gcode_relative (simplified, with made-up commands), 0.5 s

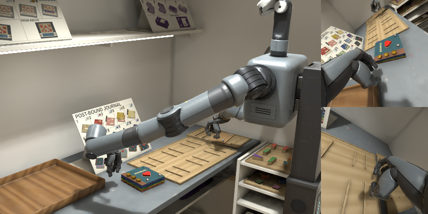R 452 -360 76, 4 -1 -100, 85 -52 4, 11, tips 17 27 107, 26 65 109, 6 44 74, -13 40 66. L 606 309 88, -1 0 -100, -18 98 0, 29, tips 17 -24 124, 26 -70 125, 6 -70 124, -13 -40 67. Base. Camera -353 1505 806, 50 -82 -27, -85 -53 3

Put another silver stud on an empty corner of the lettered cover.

T1 G91 G1 X-5.4 Y-109.6 Z-3.6 A-0.1 B0.1 C-4.9 S11.4
T2 G91 G1 X0.0 Y0.0 Z0.0 A0.0 B0.0 C0.0 S29.5
